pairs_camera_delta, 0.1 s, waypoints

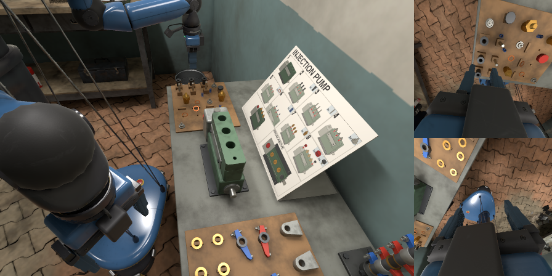R -147 156 356, -3 67 74, -56 61 -57, 94. L -61 -311 903, -2 68 74, 17 73 -67, 36. Base. Camera 590, 3 -67 -74

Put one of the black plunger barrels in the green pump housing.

R: position x=+1 y=+0 z=-1 rotation rx=-0.2 ry=-0.2 rz=+0.1 | L: position x=-7 y=+0 z=+8 rotation rx=+0.3 ry=-0.1 rz=-0.1 | base forward=+0 left=+0 turn_left=+0.0
